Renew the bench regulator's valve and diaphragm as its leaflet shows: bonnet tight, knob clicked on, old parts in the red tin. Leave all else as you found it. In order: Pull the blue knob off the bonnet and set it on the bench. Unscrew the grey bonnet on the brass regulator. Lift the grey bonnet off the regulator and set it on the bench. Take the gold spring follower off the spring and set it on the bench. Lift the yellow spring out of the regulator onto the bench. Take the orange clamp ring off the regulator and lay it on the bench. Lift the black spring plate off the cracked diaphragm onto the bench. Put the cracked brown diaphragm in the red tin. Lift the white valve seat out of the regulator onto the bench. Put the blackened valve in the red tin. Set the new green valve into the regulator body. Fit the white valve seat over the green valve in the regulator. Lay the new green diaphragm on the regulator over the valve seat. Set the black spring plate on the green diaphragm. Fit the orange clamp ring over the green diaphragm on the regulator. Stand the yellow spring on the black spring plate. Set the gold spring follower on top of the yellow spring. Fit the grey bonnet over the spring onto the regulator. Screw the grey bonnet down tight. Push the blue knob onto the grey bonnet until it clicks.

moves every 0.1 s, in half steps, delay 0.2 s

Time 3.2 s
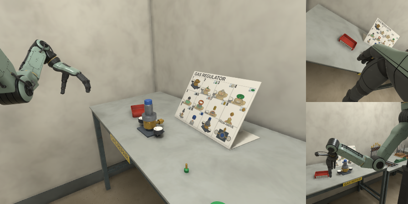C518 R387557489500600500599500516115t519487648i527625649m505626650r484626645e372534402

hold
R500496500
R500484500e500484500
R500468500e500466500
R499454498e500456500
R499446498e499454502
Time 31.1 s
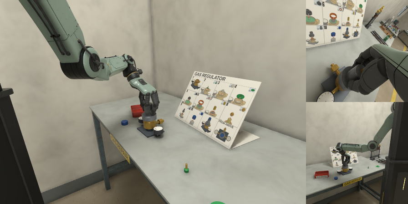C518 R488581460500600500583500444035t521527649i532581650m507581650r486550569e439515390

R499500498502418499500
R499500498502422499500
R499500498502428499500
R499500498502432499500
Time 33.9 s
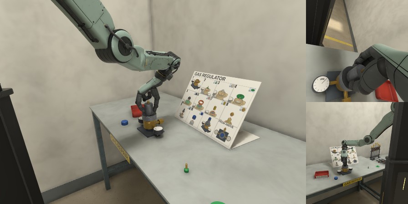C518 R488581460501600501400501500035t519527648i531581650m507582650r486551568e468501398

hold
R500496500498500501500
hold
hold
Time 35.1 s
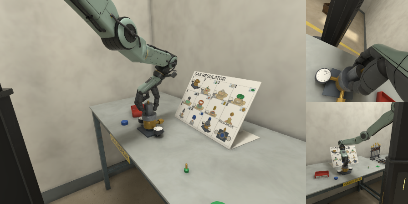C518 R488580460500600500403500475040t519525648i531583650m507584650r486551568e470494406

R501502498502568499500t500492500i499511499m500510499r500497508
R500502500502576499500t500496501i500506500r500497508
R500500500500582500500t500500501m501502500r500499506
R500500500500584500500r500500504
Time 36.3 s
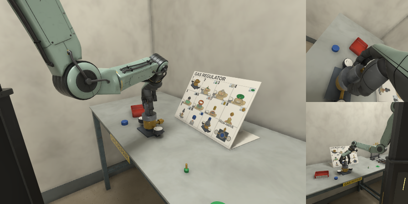C518 R488580460499600500481500598057t519518649i531594650m508594649r486548580e444523365

R500502500501558498500
R500502500499556498500
R500500500499552498500
R500500500499550498500
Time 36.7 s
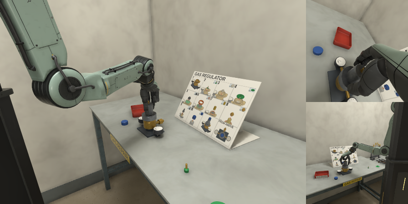C518 R488580460499600500528500596057t519518649i531594650m508594649r486548580e436525358

R500500500500552500500
R500502500500554500500
R500502500500554500500
R500500500500556500500
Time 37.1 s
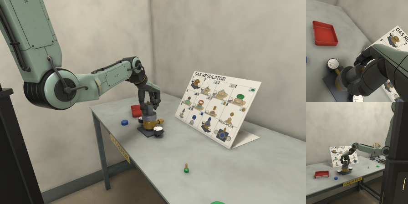C518 R489580460500600500563500577057t519518649i531594650m508594649r486548580e433526357

R500500500498560499500
R498500501498564499500
R499500502500570500500
R500500500500574500500
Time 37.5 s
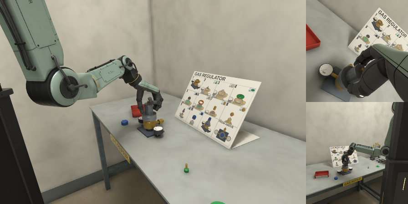C518 R489580459500600500590500543057t519518649i531594650m508594649r486548580e433525361

R500500500498578501500
R500500500498580501500
R498500501499582502500
R498500501499584502500
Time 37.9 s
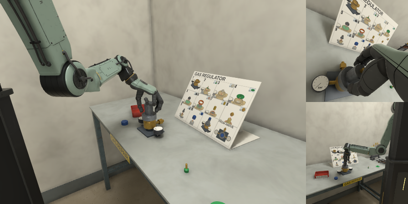C518 R489580459501600501599500489057t519518649i531594650m508594649r486548580e435522375

R500500500499584502500
R500500500497582503500
R500498500497580503500
R500498500499580502500
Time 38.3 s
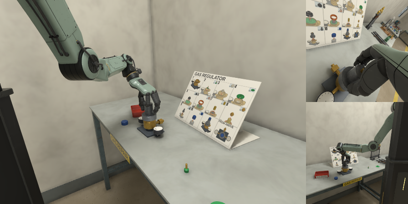C518 R488580459501600501574500433057t519518649i531594650m508594649r486548580e440513394

R499500498501578502500
R498498499499574504500
R499498498499552504500
R500498500
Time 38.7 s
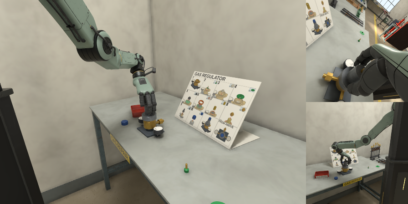C518 R488580459502600500523500403057t519518649i531594650m508594649r486548580e449500410

hold
hold
Rt500502499i500499500
Rt500505499i500495500m500496500
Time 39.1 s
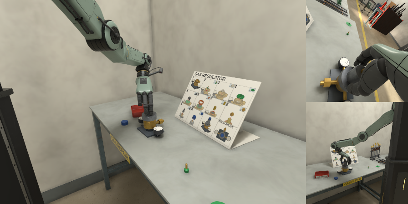C518 R488580459500600500500500400057t519518649i531594650m508594649r486548580e454494415

Rt500508500i500492500m500492500
Rt500510500i500490500m500490500
Rt500510500i500490500m500489500
Rt500497500i500495500m500490500
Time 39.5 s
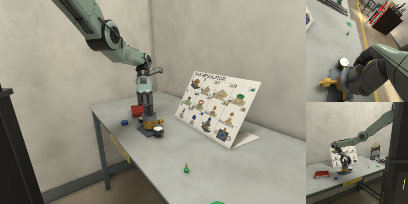C518 R488580459500600500500500400048t519523648i531589650m508590649r486548580e454494415

Rt500500499i500499500m500501500
Rt501510498i499496499m500499499r500500499
Rt502521496i499493498m499495498r500500497
Rt502524495i499490498m499491497r500500496
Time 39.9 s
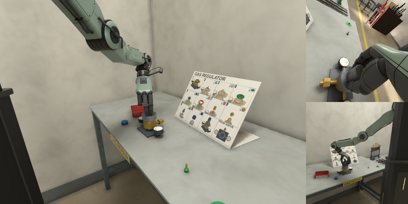C518 R488580459500600500500500400039t519524649i531582650m508582650r486548580e454494415

Rt502525494i499489497m499490496r500500496
R499498498500492500500i498488497r500500497
R501500498500482500500t502525493m500490496r500500497
R499500498500466500500r500501497
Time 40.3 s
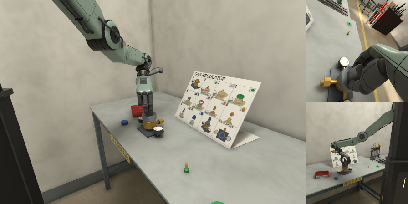C518 R488580460500600500500500400035t519527649i531582650m508582649r486548576e454493415

R499500498500452500500
R501500498500438500500r500501497
R501500498502426499500
R501500498502420499500m500490497r500501497
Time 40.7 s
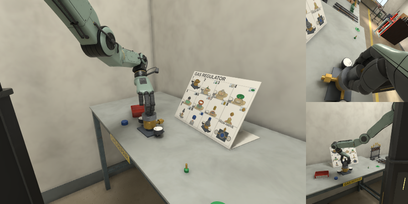C518 R488580460499600500524500403035t520528648i530582650m508582649r486549572e450500410

R499500498499418498500
R501500498499416498500
R501500498502416499500t500525494r500502499
R501500498502416499500
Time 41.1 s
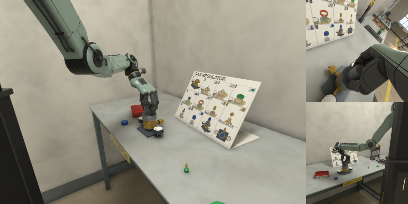C518 R488580460499600500574500432035t520527648i530582650m508581649r486550569e441512395

R501500498502416499500
R501500498502420499500
R501500498502422499500
R501500498502426499500
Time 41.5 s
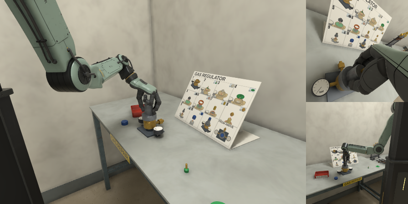C518 R488580460499600499599501489035t520527649i530582650m508581649r486552568e435521376

R501500498502432499500
R501500498502436499500
R501500498502440499500
R502500499502442499500
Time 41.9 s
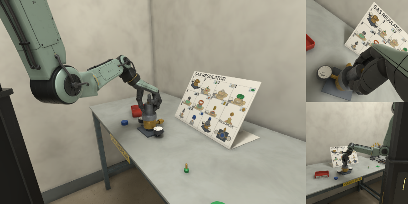C518 R488580460500600499590500543035t520528649i531582650m508582649r486552568e433525362

R502498499502446499500
R502498499501448502500
R502500499501448502500
R502498499502446499500t499524493i499487496
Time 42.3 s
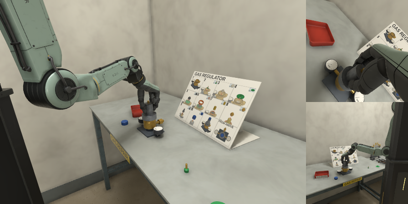C518 R488580460501600500563500577035t520528649i531582650m508582649r486552568e433526357

R502498499502446499500
R502498499501444502500
R502498499501442502500
R502498499501438502500
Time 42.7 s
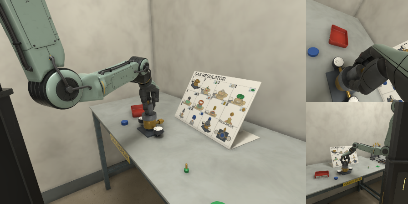C518 R488580460501600500528500596035t519528649i531582650m508582650r486552568e436525358

R502498499500432500500
R502498499500428500500
R502498499499424502500
R501498502499420502500
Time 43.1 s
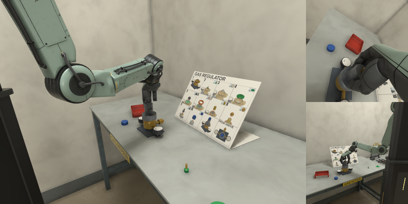C518 R488580460501600500481500598035t518528648i531582650m508583650r486552568e443523365

R501498502501416502500
R500498500501414502500
R500498500498414501500
R500498500498414501500t503524494m500489496
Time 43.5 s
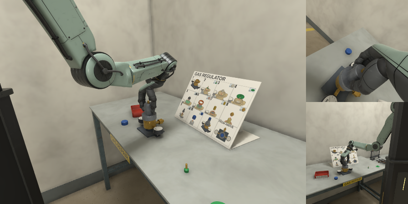C518 R488580460501600501429500570035t518528648i531582650m508582650r486552568e456517378

R500498500498414501500
R500498500498418501500
R500498500498422501500
R500496500498444501500
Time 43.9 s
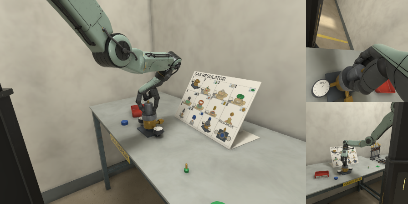C518 R488580460500600501401500513035t518528648i531582650m508582649r486552568e467504395

R499496498500476500500
R499498498500494500500
hold
hold
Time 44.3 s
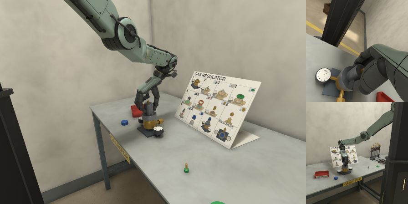C518 R488580460500600500404500472035t519528648i531582650m508582649r486552568e470494406

Rt503523494i498488497
Rt501511498i499494499m500495499
Rt500499500i501500500m500499500
Ri500501500m500501500
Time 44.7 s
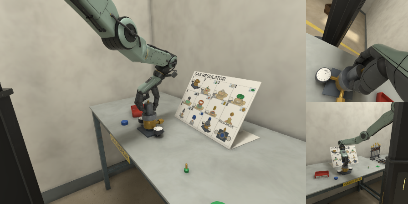C518 R488580460500600500404500472035t518528648i531582650m508582649r486552568e470493407

R500498500500502500500
R500498500500512500500t500501500i499501500m500501500
R500500500500522500500t500499500i500502500m500502500
R500500500500538500500t500495500i500506500m500505500r500499501
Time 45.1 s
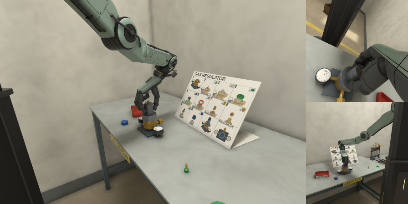C518 R488580460500600500404500472039t518525649i532583650m508584650r486552568e470493407

R500500500500554500500t501492500i500510500m500509500r500498505
R499502498500568500500r500497508
R500502500502580499500t501497500r500497508
R502500499502584499500r500499506
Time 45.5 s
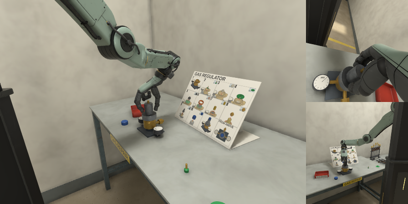C518 R488580460500600499400500500049t518521649i531589650m508589650r486551569e469501399

R499500498502586499500r500500504
R499500498502586499500
R500500500500584500500
R502502499500582500500
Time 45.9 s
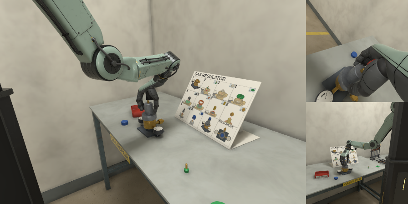C518 R488580460500600500424500565057t519518649i531594650m508594650r486548579e460514382

R500502500502580499500
R500500500501574498500i499500500
R500500500501568498500
R500502500501564498500
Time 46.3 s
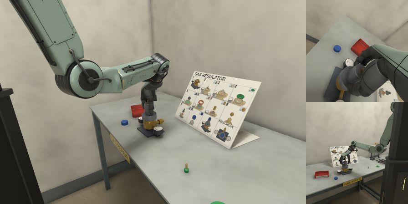C518 R488580460499600499476500597057t519518649i531594650m508594650r486549579e447522368

R502502499499562498500
R502500499499558498500
R500500500501554498500
R500502500501552498500
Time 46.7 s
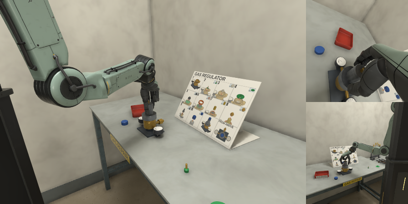C518 R489580460499600500519501598057t519518649i530594650m508594650r486549579e438525360

R500502500500552500500
R501500502500552500500
R500500500499552498500
R498500501498554499500
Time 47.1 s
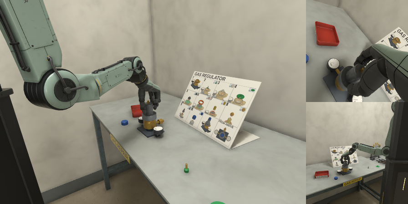C518 R489580460500600500556500583057t519518649i530594650m508594650r486549579e434526357

R498500501500556500500
R500500500500560500500
R500500500498566501500
R501500502498570501500
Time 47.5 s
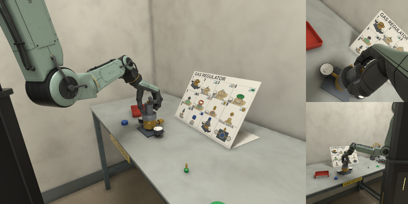C518 R489580459500600500588500548057t519518649i530594650m508594650r486549579e433525360

R498500501500574500500
R498500501500578500500
R500500500498580501500
R500500500497582503500
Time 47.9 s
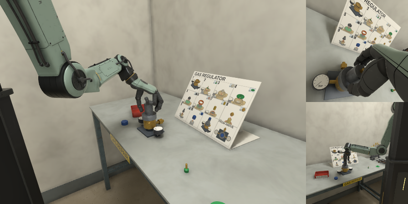C518 R489580459500600501600500495057t519518649i530594650m508594650r486549579e434523371

R500500500499584502500
R500500500498584501500
R498500501497582503500
R498498501499580502500
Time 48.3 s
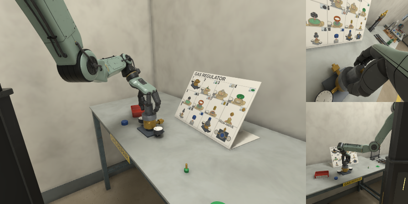C518 R489580459501600501578500437057t519518649i530594650m508594650r486549579e439516389

R500498500499578502500
R499500498499578504500
R500498500501574504500
R500498500501548502500
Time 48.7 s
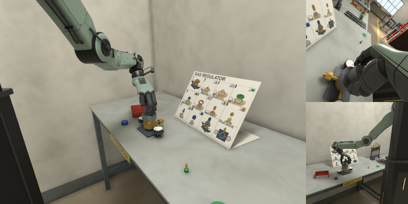C518 R488580459501600500535500407057t519518649i530594650m508594650r486549579e447503407

R500498500499518502500
hold
hold
Rt500502500i500499500m500499500
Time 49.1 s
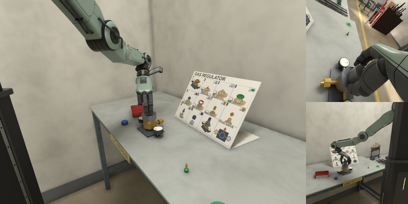C518 R488580460501600499500499400057t519518649i530594650m508594650r486549579e454494415

Rt500505500i500495500m500495500
Rt500508500i500492500m500492500
Rt500510500i500490500m500490500
Rt500511500i500489500m500489500
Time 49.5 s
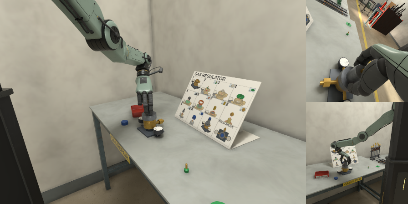C518 R488580459500600500500500400051t519521649i530591650m508590650r486549579e454493415

R499500498t500498500i500493500m500495500
Rt500503499i500499499m500498499
Rt501514497i499496499m499495498r500500498
Rt502525494i499492497m499491496r500500496
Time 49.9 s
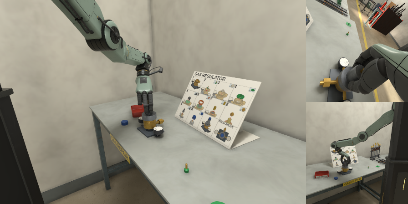C518 R488580459500600500500500400039t519524649i531582650m508582650r486549579e454493415

Rt502528493i499489497m499489496
Rt502526493r500500497
R499498498500490500500t502526493i499488497m500488496r500500497
R499498498500480500500r500501497
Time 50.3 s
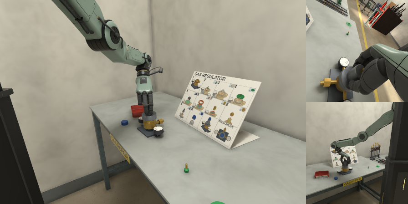C518 R488580460500600500500500400035t520527648i531582649m508582649r486549576e454494415

R499500498500464500500r500501497
R501500498500450500500m500489496r500501497
R501500498502436499500
R499500498502426499500r500501497
